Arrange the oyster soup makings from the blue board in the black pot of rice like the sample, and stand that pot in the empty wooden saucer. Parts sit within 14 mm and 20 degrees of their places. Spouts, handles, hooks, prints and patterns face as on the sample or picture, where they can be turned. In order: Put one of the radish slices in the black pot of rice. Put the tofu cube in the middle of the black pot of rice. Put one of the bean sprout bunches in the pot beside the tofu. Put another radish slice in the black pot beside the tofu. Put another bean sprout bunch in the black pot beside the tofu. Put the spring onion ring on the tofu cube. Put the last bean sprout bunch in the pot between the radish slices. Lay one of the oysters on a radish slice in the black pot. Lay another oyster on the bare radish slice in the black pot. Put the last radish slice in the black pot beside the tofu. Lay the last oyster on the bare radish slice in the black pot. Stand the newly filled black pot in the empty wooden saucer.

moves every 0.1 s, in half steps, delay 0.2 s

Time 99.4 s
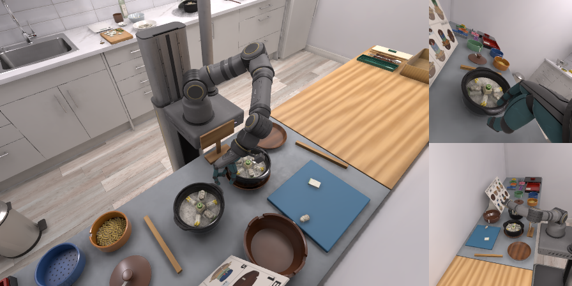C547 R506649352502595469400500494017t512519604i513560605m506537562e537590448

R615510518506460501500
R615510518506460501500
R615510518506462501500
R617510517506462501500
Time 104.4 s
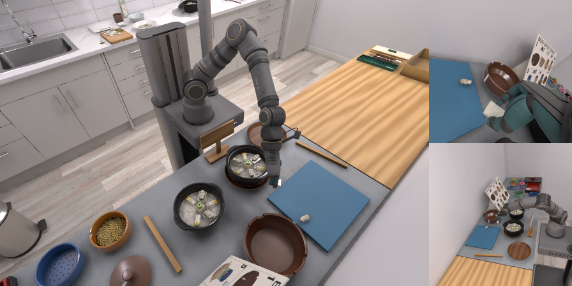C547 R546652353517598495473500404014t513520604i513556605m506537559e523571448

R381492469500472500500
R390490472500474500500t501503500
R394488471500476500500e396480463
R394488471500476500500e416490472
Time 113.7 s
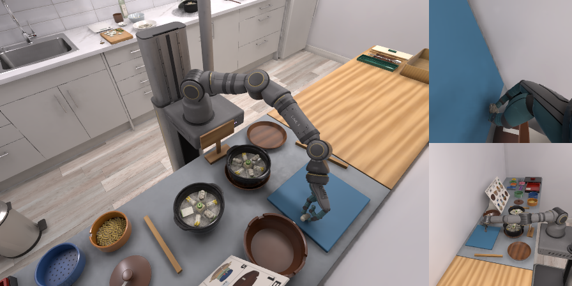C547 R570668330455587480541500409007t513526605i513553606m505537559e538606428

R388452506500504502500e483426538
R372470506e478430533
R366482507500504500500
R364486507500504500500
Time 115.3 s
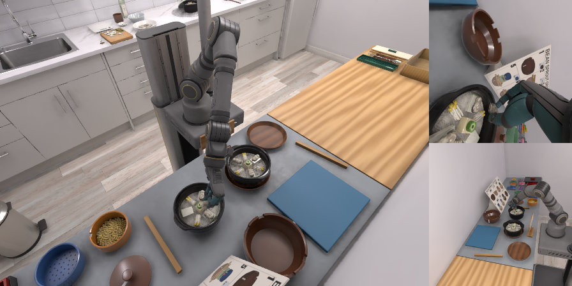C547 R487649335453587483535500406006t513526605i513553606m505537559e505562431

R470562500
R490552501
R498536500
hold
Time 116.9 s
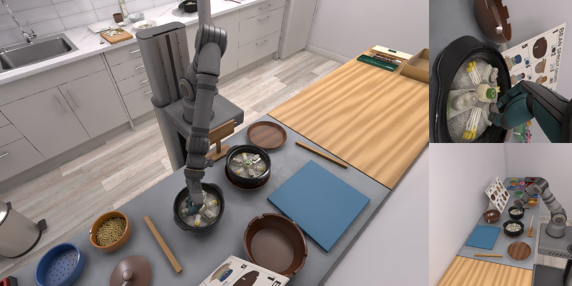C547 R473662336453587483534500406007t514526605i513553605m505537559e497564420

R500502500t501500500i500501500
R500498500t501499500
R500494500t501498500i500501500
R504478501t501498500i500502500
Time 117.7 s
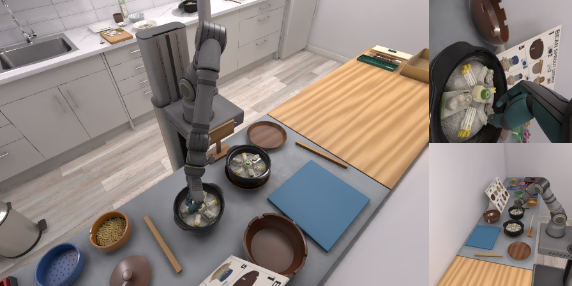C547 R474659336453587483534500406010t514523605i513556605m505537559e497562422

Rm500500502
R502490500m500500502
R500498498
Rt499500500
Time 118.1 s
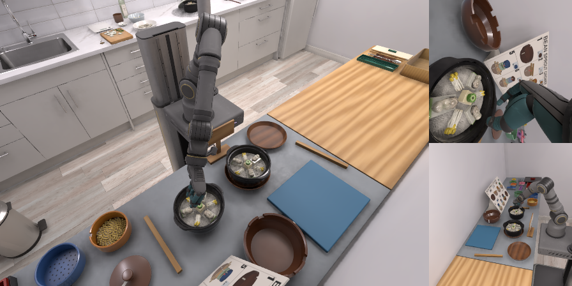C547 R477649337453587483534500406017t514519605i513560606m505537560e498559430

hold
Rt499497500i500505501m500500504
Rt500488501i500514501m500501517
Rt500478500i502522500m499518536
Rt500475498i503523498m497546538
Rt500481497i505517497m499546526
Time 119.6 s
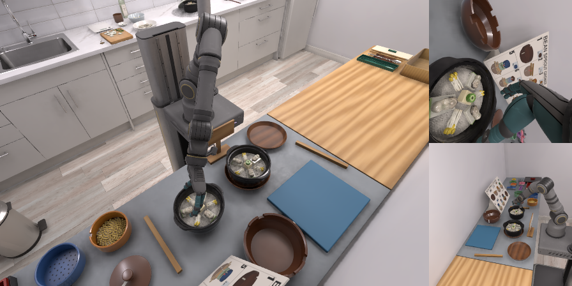C547 R476648337453587483534500406081t513490603i518589604m503589606e498559430

R508500497 B497497500
R512498498 B496496500
R512500496 B495496500
R514500496 B495496500
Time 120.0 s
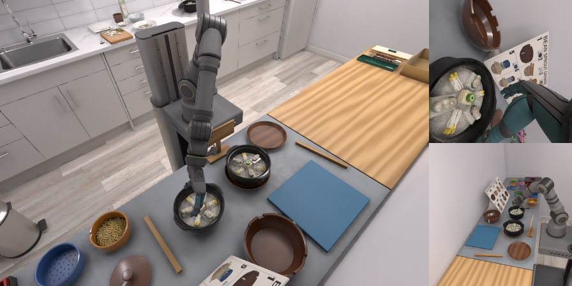C547 R476648337453587483534500406081t513490603i518589604m503589606e498560430

R516500496 B495495500
R520500495 B494494500
R522500495 B493494500
R524498495 B492494500
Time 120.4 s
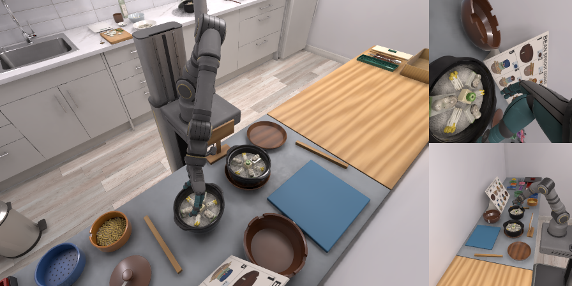C547 R476648337453587483534500406081t513490603i518589604m503589606e497560431

R526498495 B492493500
R526500495 B492492500
R525500493 B491492500
R529500492 B490492500
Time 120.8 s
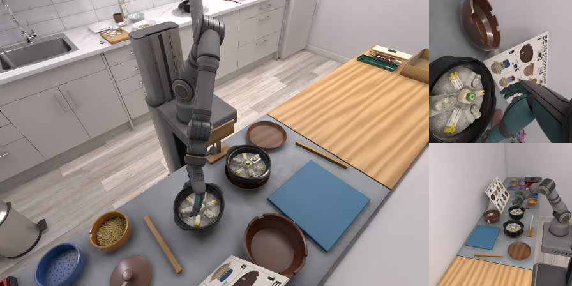C547 R476648337453587483534500406081t513490603i518589604m503589606e496562432

R531498494 B490492501
R531500494 B490491501
R533500492 B490490500
R533500492 B489490500
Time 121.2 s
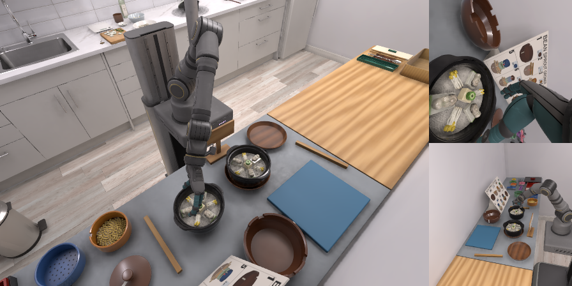C547 R476648337453587483534500406081t513490603i518589604m503589606e494563434

R535500491500502500500 B488490500
R537500493 B488490500
R537500491 B488489500
R539500491 B488489500
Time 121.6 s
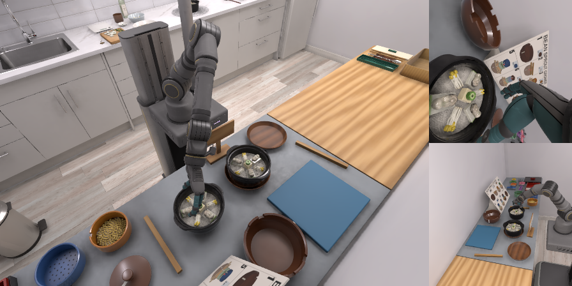C547 R475648337453587483534500406081t513490603i518589604m503589606e492566435

R539500491 B488489500
R539500491 B487489500
R539500491 B487489500
R539498491 B487489500
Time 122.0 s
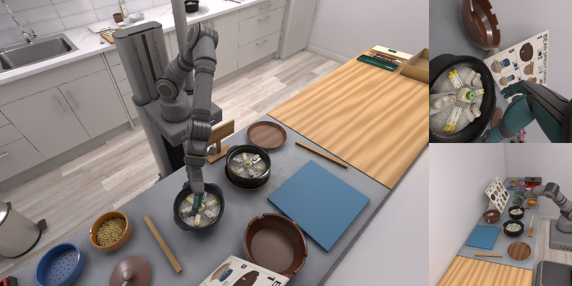C547 R475648337453587484533500406081t513490603i518589604m503589606e490569437

R541500491 B487488501
R541500491 B487488501
R541500491 B487488500
R541500491 B487489500
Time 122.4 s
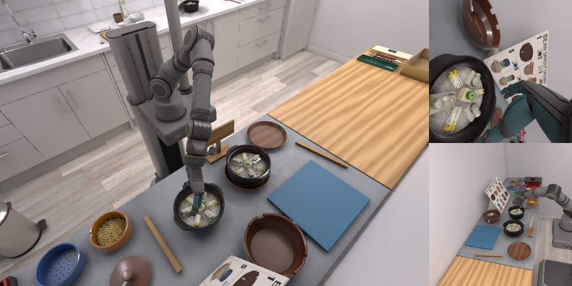C547 R475648337453586483533500406081t513490603i518589604m503589606e486572439

R541500491 B487489500
R541500493e523524503 B487489500
R541500491 B487488500
R539500491 B487488500
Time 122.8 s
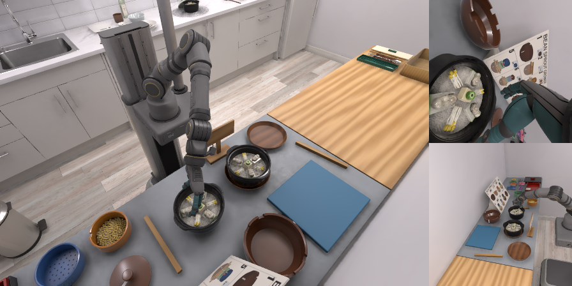C547 R475648337452586484533500406081t513490603i518589604m503589606e482575440

R537498491 B487489500
R537498491 B488489500
R537498491 B488489501
R537500489 B488490501
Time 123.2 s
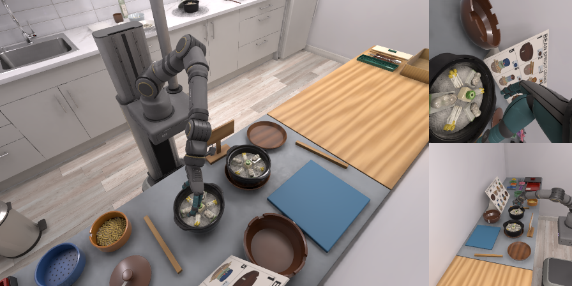C547 R475648337453586484533500406081t513490603i518589604m503589606e478579442

R535500491500502500500 B488490500
R535500493 B489490500
R533500492 B489490500
R531500492 B490491500
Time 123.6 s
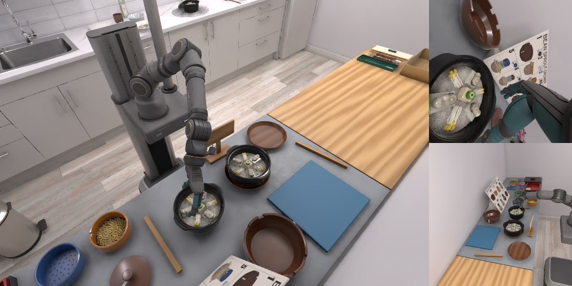C547 R475648337453586483533500406081t513490603i518589604m503589606e474583442

R531500494 B490491500
R531500494 B490492500
R529500492 B491492500
R526498495 B492492500
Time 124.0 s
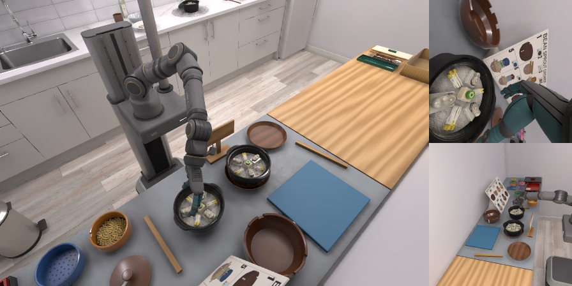C547 R475648337452586484532500405081t513490603i518589604m503589606e470586442

R525500493 B492493500
R523500493 B492493500
R522500495 B493494500
R520500495 B493494500
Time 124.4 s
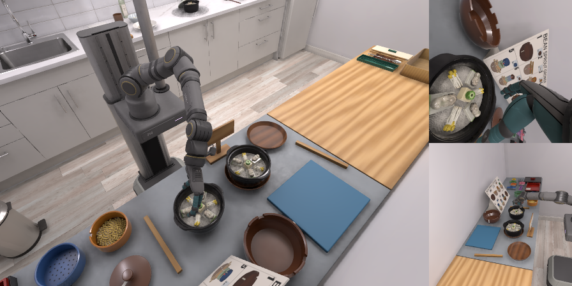C547 R475648337452586484532500405081t513490603i518589604m503589606e466589442

R518500496 B494495500
R516498496 B495495500
R514500496 B496496500
R514500496 B496497501
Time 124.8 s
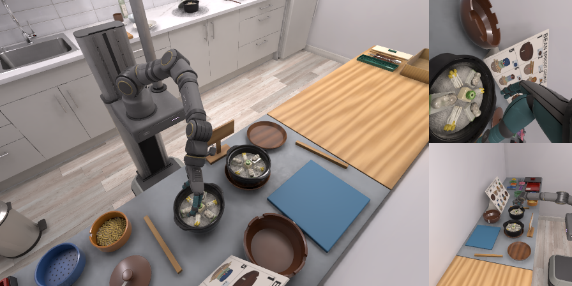C547 R475648337452586484532500405081t513490603i518589604m503589606e462591442

R510500497 B496497501
R508498497
R506500497 B498498499
hold
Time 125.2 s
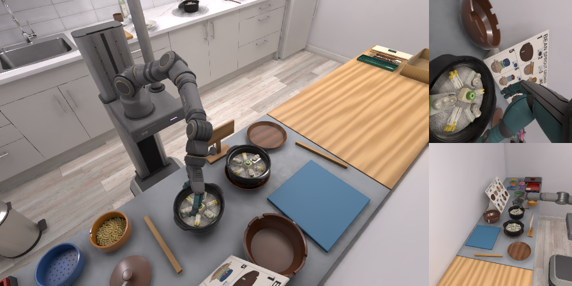C547 R475648337452586484533500405081t513490603i518589604m503589606e461592441

hold
hold
hold
hold
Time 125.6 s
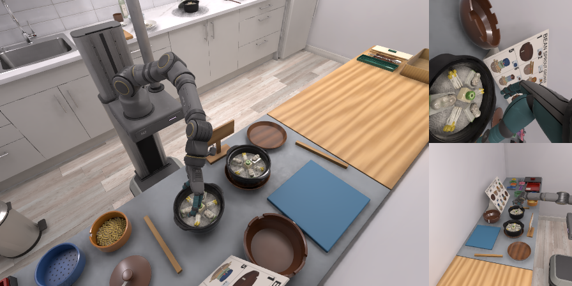C547 R475649337452586484532500405081t513490603i518589604m503589606e460593441

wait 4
R490498503495490491500t500511502i500490502m500495500
R483498508488480481500t500517502i500485502m500489500
R477498513485472476500t500516501i500485501m500489500
R477500513485470474500t500512500i500490500m500489500
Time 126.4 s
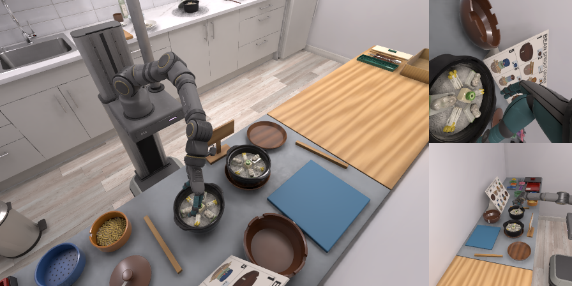C547 R475649337453587483533500405081t513490603i518589604m503589606e460592441

R477504511485470474500t500510500i500491500m500488500
R477504509487470473500i500490500m500488500
R479504509489470473500t500507500i500491500m500488500
R481498508488468471500i500496500m500495500
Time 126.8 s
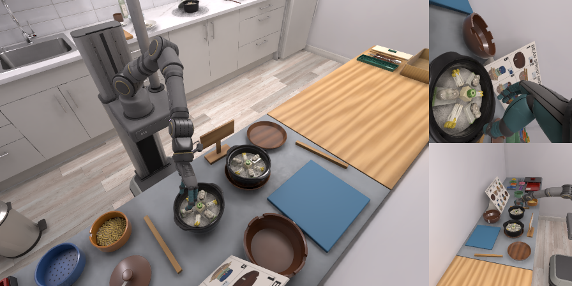C547 R472649338471590468548484414051t513509605i518571606m503574606e452579445

R485494508488466471500i500497500m500495500
R487488508488466471500i500497499m500499499
R487490508490466471500t500507499i500493499m500496499
R485496506492466471500t500501500i500498500m500499500
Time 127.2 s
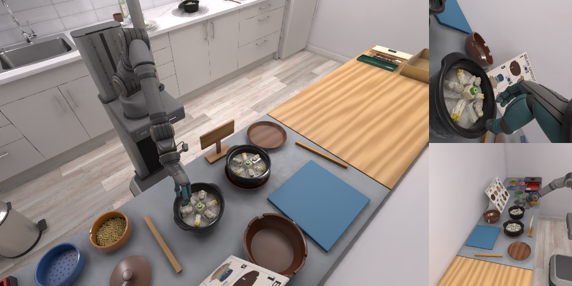C547 R469651340490591459558472423036t513515605i518563606m503565606e431567435

R485500506494464470500t500506499i500497500m500497500
R483504506496464470500t500498500i500503500m500500501
R483504506498464470500
R480506505500464470500m500501500
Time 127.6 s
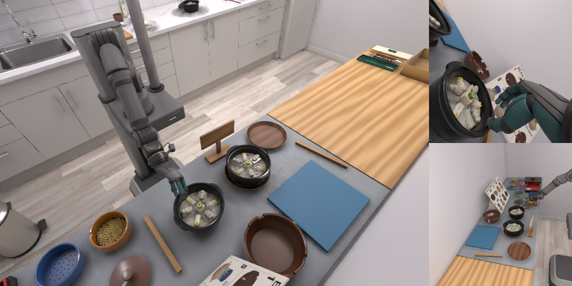C547 R468649341513587453566457439029t513518604i518559605m503562605e414566427

R480506505500464472500
R480506505501464474500
R482508504501464474500
R482508504501464474500
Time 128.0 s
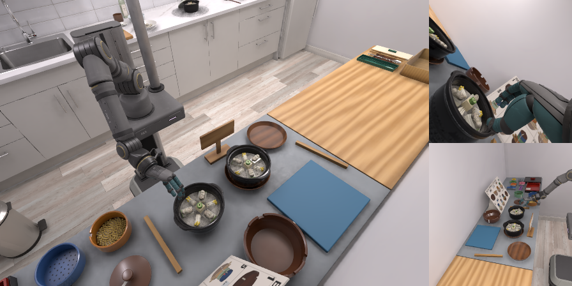C547 R465649342541581458569442456032t513517604i518561605m503562605e403570421

R484508504501464474500
R484508504503464475500
R484514504503468477500
R486520504503472479500
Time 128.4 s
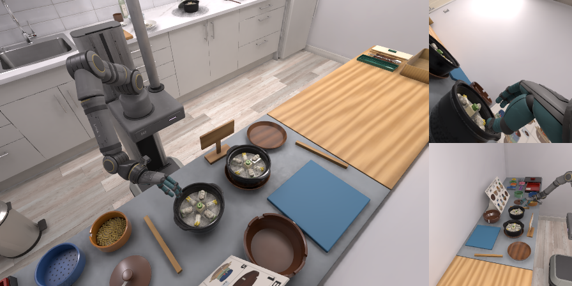C547 R463649343561573469567432471032t513517604i518561605m503562605e398577414

R490516503502480486500
hold
R498502500
hold
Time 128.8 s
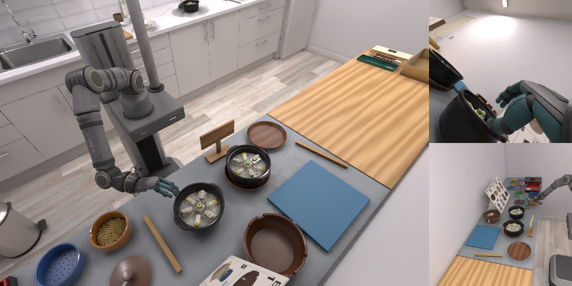C547 R461652344574565482562424481032t513517604i518561605m503562605e395587408

hold
R502516498
R502532498
R504542498
